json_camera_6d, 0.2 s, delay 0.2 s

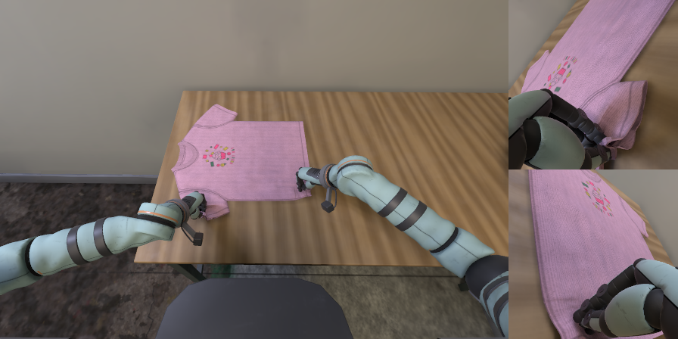R 145 57 688, -2 54 84, -69 -62 38, 0, tips 12 42 103, 19 40 105, 3 40 105. L -152 122 644, 1 54 84, -25 81 -52, 0, tips 14 -37 102, 18 -48 105, 4 -43 103. Base. Head 0 52. Camera 616, 0 -56 -83
{"right": {"position": [0.145, 0.057, 0.688], "rotation": [-0.725, 0.571, -0.385, -0.688, -0.619, 0.378], "gripper": 0.000, "thumb": [0.012, 0.042, 0.103], "index": [0.019, 0.040, 0.105], "middle": [0.003, 0.040, 0.105]}, "left": {"position": [-0.152, 0.122, 0.644], "rotation": [0.967, 0.206, -0.149, -0.254, 0.814, -0.522], "gripper": 0.000, "thumb": [0.014, -0.037, 0.102], "index": [0.018, -0.048, 0.105], "middle": [0.004, -0.043, 0.103]}, "base": [0.000, 0.000, 0.000], "head": [0.000, 0.906]}

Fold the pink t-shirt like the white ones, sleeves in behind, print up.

{"right": {"position": [0.146, 0.055, 0.685], "rotation": [-0.725, 0.571, -0.386, -0.689, -0.617, 0.380], "gripper": 0.000, "thumb": [0.013, 0.040, 0.103], "index": [0.017, 0.040, 0.104], "middle": [0.003, 0.041, 0.104]}, "left": {"position": [-0.152, 0.123, 0.645], "rotation": [0.967, 0.207, -0.148, -0.254, 0.814, -0.523], "gripper": 0.000, "thumb": [0.016, -0.057, 0.092], "index": [0.016, -0.029, 0.097], "middle": [0.004, -0.038, 0.101]}, "base": [0.000, 0.000, 0.000], "head": [-0.002, 0.906]}
